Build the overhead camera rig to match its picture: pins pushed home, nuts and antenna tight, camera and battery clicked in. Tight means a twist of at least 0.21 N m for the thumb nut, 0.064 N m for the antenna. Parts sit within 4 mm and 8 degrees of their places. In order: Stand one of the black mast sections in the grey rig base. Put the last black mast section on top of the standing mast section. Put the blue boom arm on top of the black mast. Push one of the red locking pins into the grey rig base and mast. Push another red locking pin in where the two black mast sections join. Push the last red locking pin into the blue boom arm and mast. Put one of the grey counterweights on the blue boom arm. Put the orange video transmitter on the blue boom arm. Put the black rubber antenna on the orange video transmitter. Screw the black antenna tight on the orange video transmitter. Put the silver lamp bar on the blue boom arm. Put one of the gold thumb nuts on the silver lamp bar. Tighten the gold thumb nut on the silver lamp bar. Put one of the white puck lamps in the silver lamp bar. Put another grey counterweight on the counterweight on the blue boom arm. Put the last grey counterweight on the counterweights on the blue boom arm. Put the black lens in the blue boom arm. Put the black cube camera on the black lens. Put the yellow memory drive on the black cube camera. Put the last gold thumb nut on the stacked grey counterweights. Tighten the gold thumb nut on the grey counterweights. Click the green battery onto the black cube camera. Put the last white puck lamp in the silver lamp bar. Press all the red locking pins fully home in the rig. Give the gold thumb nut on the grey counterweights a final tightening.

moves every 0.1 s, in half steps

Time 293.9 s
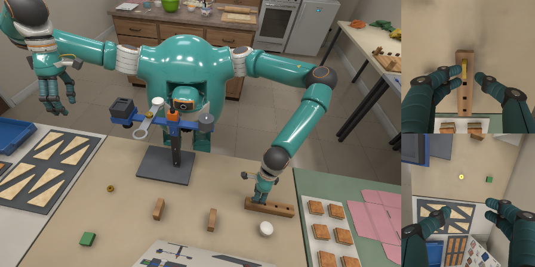C546 R402595361501598480506480402054t500464646i512535646m488535646e354571420 L558678335500600500521500598020t500519646i512482647m488483646e597586389

L498504501
hold
hold
hold
R500498500e499506496 L500502500e514526505
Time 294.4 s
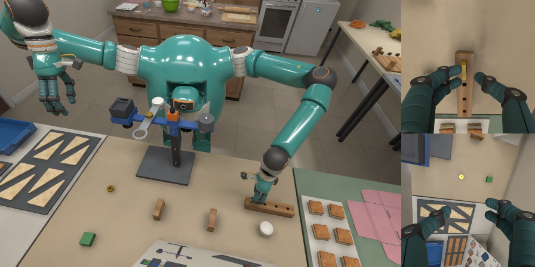C546 R402595361501598479506479402054t500464646i512535646m488535646e354571420 L558678335500600500522500598020t500519646i512482647m488483646e597586389

R500500500e496524478 L510520513505500496500e538594517
R502504499e495542464 L512526513506500495500e544642525
R502504499e497542462 L502498493498498501500e528628524
Re499526478 L498490487e511572514
L498490491e501522504
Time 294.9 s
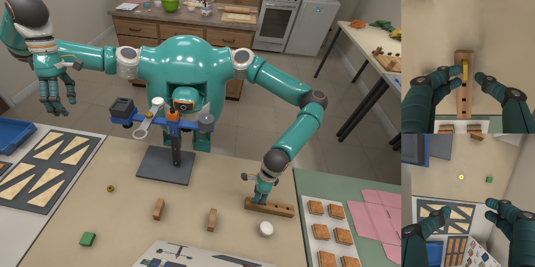C546 R403595361501598479506479402054t500464646i512535646m488535646e354579413 L558679335500600501521499598020t500519646i512482647m488483646e604611394

hold
hold
L498516497498498501500
L498532494t500495500i500504500m500504500
L500536497500498500500t500494500i500505500m500505500
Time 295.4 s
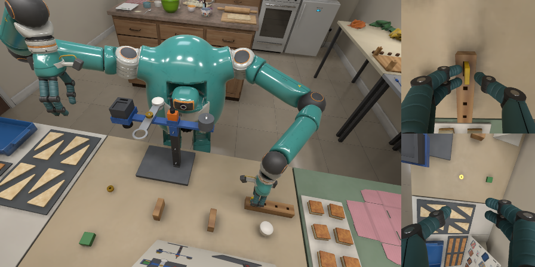C546 R403595361501598480506480402054t500464646i512535646m488535646e354578413 L558684335500600501520500598016t500517646i512483647m488484647e604613394

L500528500t500494500i500505500
L498516501t500494500i500505500m500505500
L500506500t500494500i500505500m500505500
Lt500494500i500505500m500505500
Lt500496498i500503499m500502499
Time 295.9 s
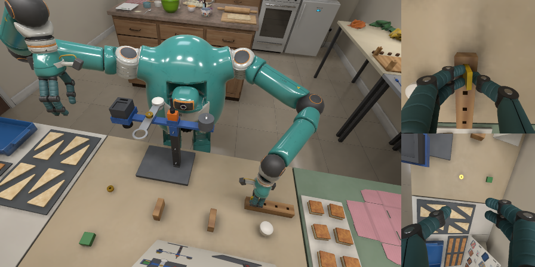C546 R403595361501598479506479402054t500464646i512535646m488535646e354578413 L558687335500600500520500598005t500511647i512488647m488489647e603615393

Lt500491495i500507497m500506497
Lt500486492i500511495m500510495
Lt500485493i500512495m500512495
Lt500486493i500513494m500512495
L500486500
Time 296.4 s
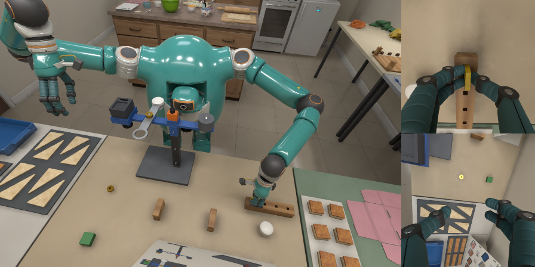C546 R403595361501598480506480402054t500464646i512535646m488535646e354578413 L558687335500600501520500598003t500509645i512489647m488489646e603615393

L500460500
L494436499
R498500501 L486426501
L468422501
L447418502
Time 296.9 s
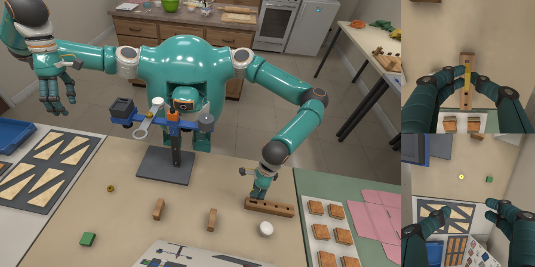C546 R402595361501598479506479402054t500464646i512535646m488535646e354578413 L553668335500600500520500598003t500509645i512489647m488489646e603608392

L428414504e468460467
L418408504
L415406503
L414406505
L415408506
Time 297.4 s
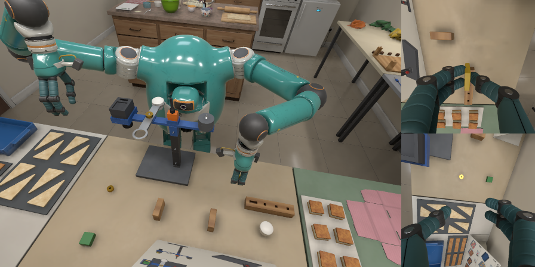C546 R402595361501598480506480402054t500464646i512535646m488535646e354578413 L531644337500600501520499598003t500509645i512489647m488489646e592598382

L414406505500498500500
L414406505e428440471
L414406505e426424478
L415406506e423412487
L413410507e418420494
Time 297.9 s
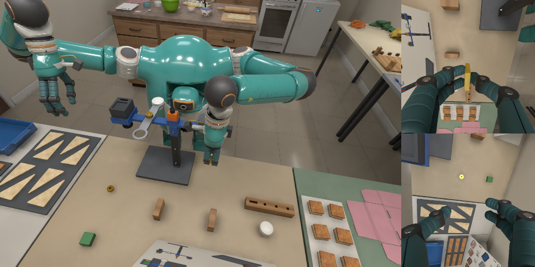C546 R402595361501598480506480402054t500464646i512535646m488535646e354579413 L507618338500600501519499598003t500509645i512489647m488489646e572580375

L411408511e414426499
L408416521e413430507
L405426533e413440510
L402430546t500487494m500513494e414450515
L403450557e418464514
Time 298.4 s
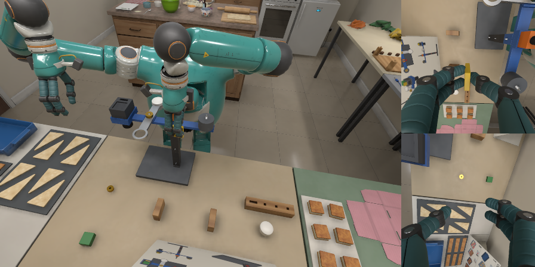C546 R402595361501598480506480402054t500464646i512535646m488535646e354578413 L482597347500600501519499598003t500509645i512489647m488489646e549563377

L403460567e423468517
L406472578501500502500e430474520
L410484587e433476520
L414492592
L413498595
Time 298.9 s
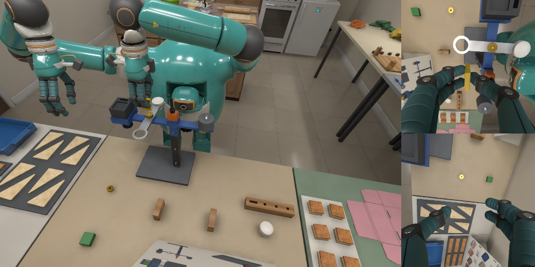C546 R402595361501598480506480402054t500464646i512535646m488535646e354579413 L457592369500600501519499598003t500509645i512489647m488489646e529556382

L412496596
L413498595
L420506590
L428520581501498502500
L450532557e458502521
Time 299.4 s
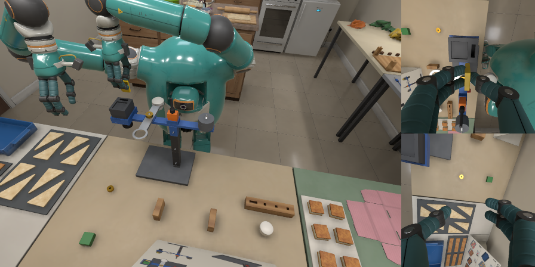C546 R402595361501598480506480402054t500464646i512535646m488535646e354578413 L435595393500600501519499598003t500509645i512489647m488489646e510554391

L476542525e485508504
L495536506
L502520499
hold
hold
hold
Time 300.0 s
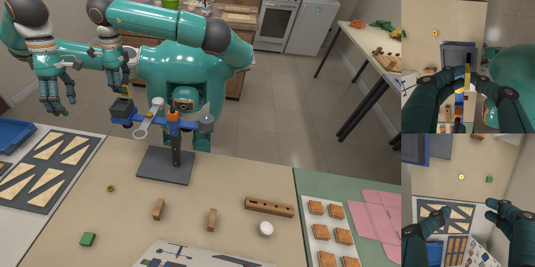C546 R402595361501598480506480402054t500464646i512535646m488535646e354578413 L434601394500600501518499598003t500509645i512489647m488489646e508555391

Lt500488495i500513494
hold
L502496499
L502494499
hold
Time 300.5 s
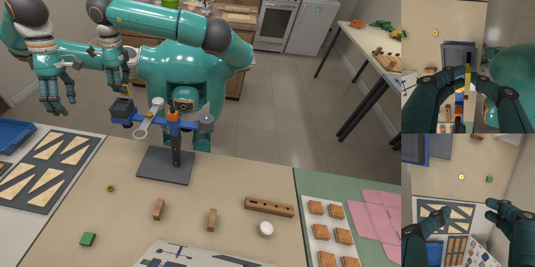C546 R402595361501598480506480402054t500464646i512535646m488535646e354578413 L434600394499600501518499598003t500509645i512489646m488489646e508555391

hold
hold
L488512504500500497500
L477524510504500495500
L480526507
L491522504500500497500
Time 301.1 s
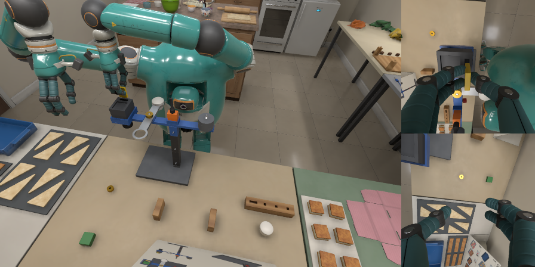C546 R402595361501598480506480402054t500464646i512535646m488535646e354578413 L431604395502600503518497598003t500509645i512489646m488489646e504557392

L498518501
L501516502
L500518500
L500522500
L500520500
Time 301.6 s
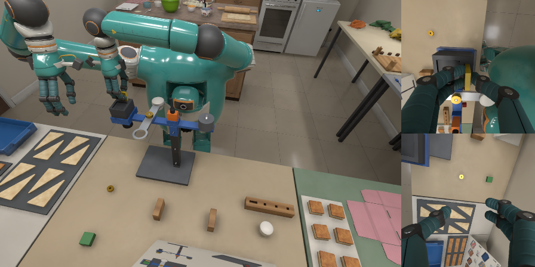C546 R402595361501598480506479402054t500464646i512535646m488535646e354578413 L431609395503600502518497598003t500509645i512489646m488489646e504560391

L502516499
hold
hold
hold
Lt500490496i500509496m500510496
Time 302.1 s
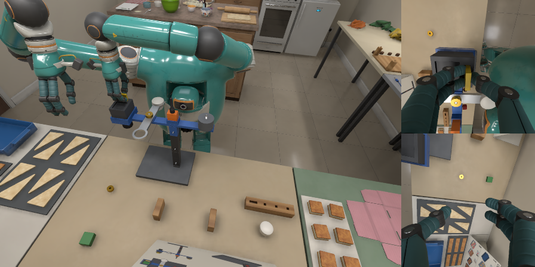C546 R402595361501598480506480402054t500464646i512535646m488535646e354578413 L430611395502600502518497598003t500509645i512490646m488490646e504560390

L502502499t500497499i500503499m500503499
L502500499t500501500i500499500m500499500
Lt500502500i500498500m500498500
L500500500t500503500i500497500m500496500
Lt500503499i500496500m500496500
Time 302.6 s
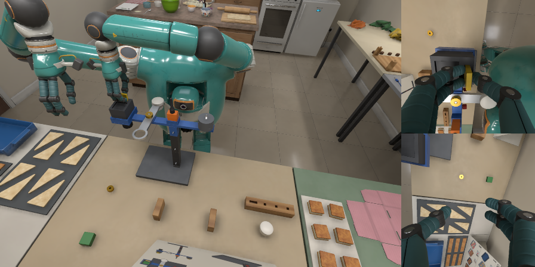C546 R402595361501598480506480402054t500464646i512535646m488535646e354578413 L431611395503600502518497598009t500513646i512487646m488487646e504560390

Li500496500m500496500
Li500496500
R502506499t500504500i500496500m500496500 L500496500t500501500
R504534495503498500500t500505500i500495500m500495500 L502472499i500499500
R507568490506498501500t500505500 L506448498t500502500i500501500m500501500
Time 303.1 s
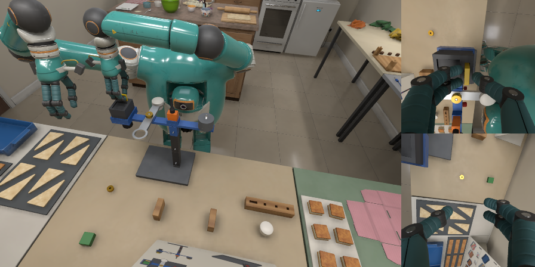C546 R403600360501598481507481402048t500467646i512532647m488532647e354579414 L431607395503600502518497598014t500515645i512483646m488484646e504559391

R509600486507496500500t500506500i500495500m500495500 L525438496500498500500
R511620484508494501500t500505500i500495500m500495500 L550440493497498500500e546462498
R514628485508494501500i500495500 L584454485496496501500i500500501m500500501e580460483
R515630484508496501500t500506498i500496499m500496499 L610468480496494501500
R515628484507496500500t500501500i500498500m500499500 L623476478494494499500
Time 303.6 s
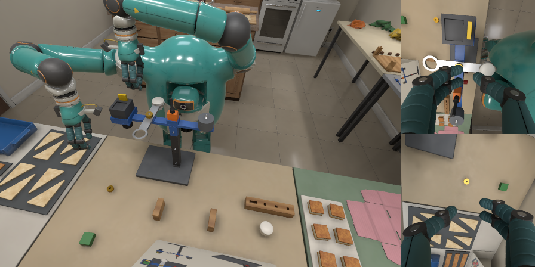C546 R406633356500599489511489401034t500475645i512526646m488526646e352586413 L451594392502600499515501599015t500516645i512484647m488484647e520551388

R515632484507494500500 L626482478494494499500
R514630485508494501500 L627488480494494499500
R514630485508494501500 L629492479494492499500
R512628483508494501500 L629496479496494498500e624504505
R512628483507494500500 L630500480496494498500
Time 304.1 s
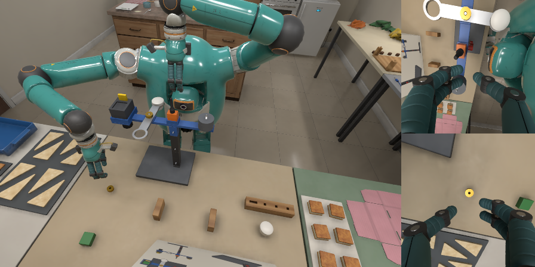C546 R410668352500600497517497401036t500473646i512525646m488526646e354603404 L485591387502600494509506599015t500516645i512484647m488484647e554550385

R510620487506496501500 L629504479494494499500
R508608491506498501500e516556478 L629506479494494499500
R506584495503498500500 L629504479494494499500
R502558499 L627506480494492499500
R498530501 L627506480494492499500
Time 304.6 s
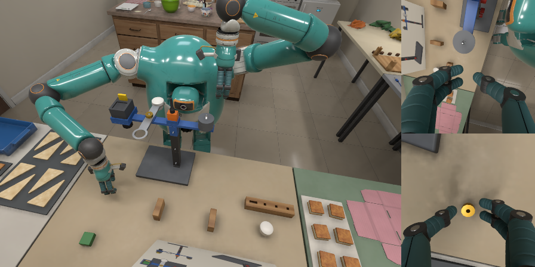C546 R411691351500600501519501402036t500473646i512525646m488526646e357617399 L520593381501599488503512599015t500516645i512484647m488484647e587558395

R500508500 L627506480494494499500
L627506480494494499500
L627506480494494499500e581534589
L627506480494494499500e571532595
L627504480494494499500e556526595
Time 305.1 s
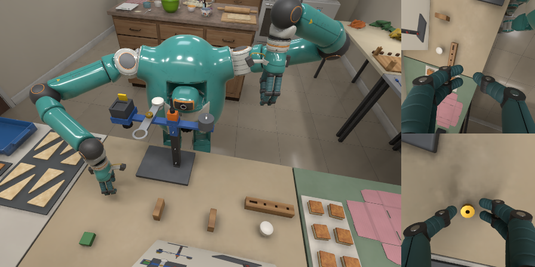C546 R411691351500600500519500402036t500473646i512525646m488526646e357618399 L555594376501598483497517598015t500516645i512484647m488484647e611568417

L620506480497494500500
L605504484497494500500
L582504486496496498500
L557502490496498498500
L528500494497498500500
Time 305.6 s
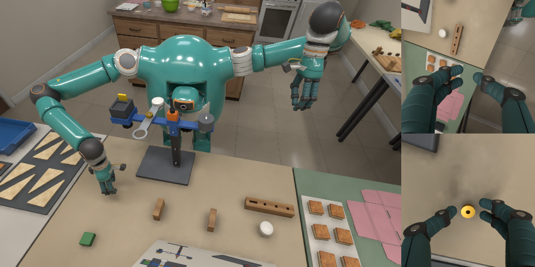C546 R411692351500600501519501402036t500473646i512525646m488526646e357618399 L577595372501598480494520598015t500516645i512484647m488484647e619573435

hold
hold
hold
hold
hold
R500498500 L498500501
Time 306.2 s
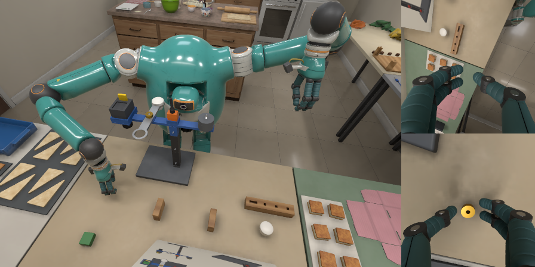C546 R411692351500600501519501402036t500473646i512525646m488526646e357618399 L578595372501598479493521598015t500516645i512484647m488484647e619573436

R500496500
hold
hold
hold
R484510502
R471522502t500505500i500496500m500496500
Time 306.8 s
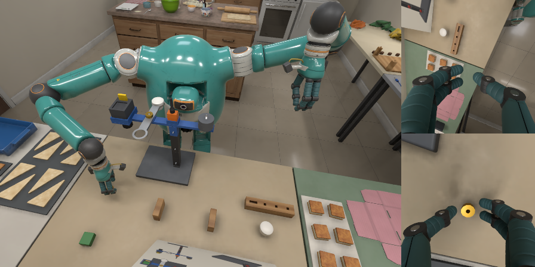C546 R410692351500600500519501402036t500473646i512525646m488526646e357617400 L577595372501598479493521598015t500516645i512484647m488484647e619573436

R477530502t500506500i500495500m500495500
R493530500t500506500
R500520500t500506500i500495500m500495500
Rt500506500i500495500m500495500
Rt500506500
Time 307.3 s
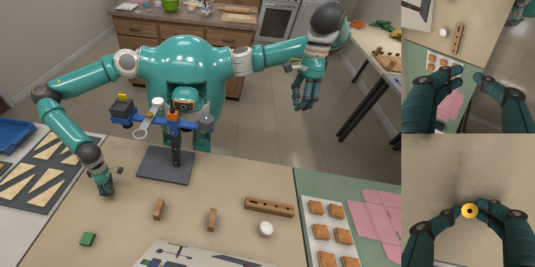C546 R407697351500600501519501402021t500482646i512519647m488520647e356619401 L577595372501598479493521598015t500516645i512484647m488484647e619573436

Rt500501500i500501500m500499500
Rt500509496i500494498m500494498
Rt500517492i500487495m500487495
R500496500t500523488i500481493m500482493
R500472500m500482493
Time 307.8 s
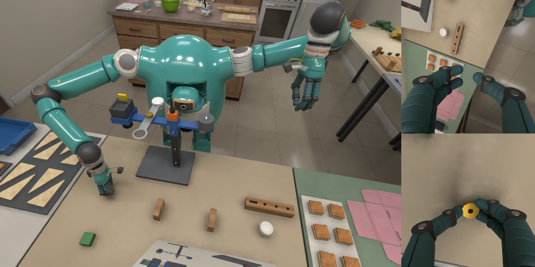C546 R407697351500600501519501402017t500485645i512518646m488519646e356619401 L577595372501598479493521598015t500516645i512484647m488484647e619573436

R503444500t500521490i500482493m500482493
R507424502500502500500
R512412503500504500500
R519396506500506500500
R525386506502506499500
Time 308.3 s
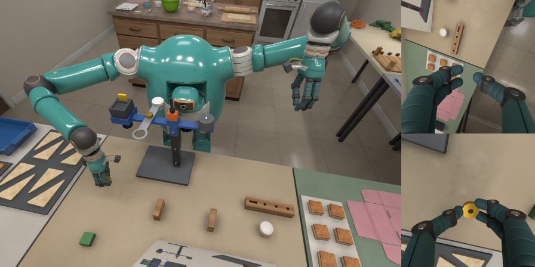C546 R410676352500600500516500401016t500485644i512518646m488519646e355610401 L577595372501598479493521598015t500516645i512484647m488484647e619573436

R529378506502506499500
R530374507501508502500
R532374509501508502500e515452476
R530374507500508500500
R530374507502508499500
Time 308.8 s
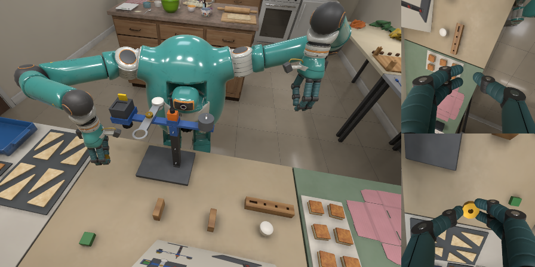C546 R418643354500600500509500400016t500485644i512518646m488519646e358597396 L577595372501598479493521598015t500516645i512484647m488484647e619573435

R530374507502508499500e530436473
R532376506501508502500e532418479
R533374508501508502500e535412484
R546378511500508500500e542410486
R557386513500508500500e549408489
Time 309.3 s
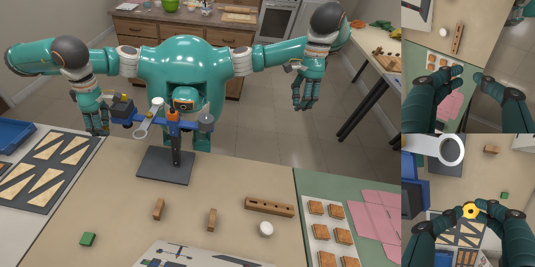C546 R427609356500600501502501400016t500485644i512518646m488519646e367577391 L577595372501598479493521598015t500516645i512484647m488484647e619573435

R576400518500508500500e560408487
R594420522500510500500e572420479
R609444526500510500500e579440469 L500500500
R619470529500510500500e587454463
R624492530500508500500e591462465
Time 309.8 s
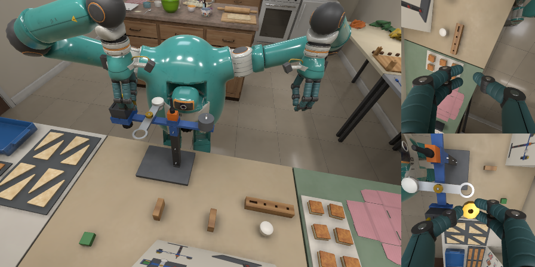C546 R453590362500600501493501400016t500485644i512518646m488519646e387557384 L577595372501598480493520598015t500516645i512484647m488484647e619573435

R627504530499508498500e595470467
R627516533499508498500e599480469
R626520531499508498500e602484474
R624520530500508497500e607484483
R620522528502508499500e608490487
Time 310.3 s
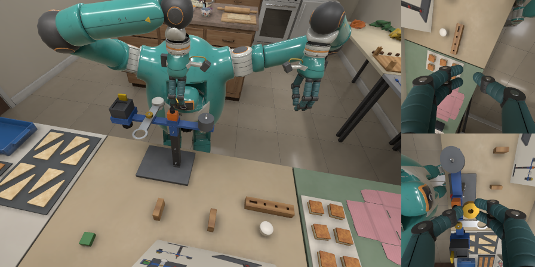C546 R487594371500600500485500401016t500485644i512518646m488519646e415551377 L577595372501598479493521598015t500516645i512484647m488484647e619573435

R612528526500506500500e600496493
R593540521499506498500t500520491m500481492e582502496
R552546513
R518544504
R500530500
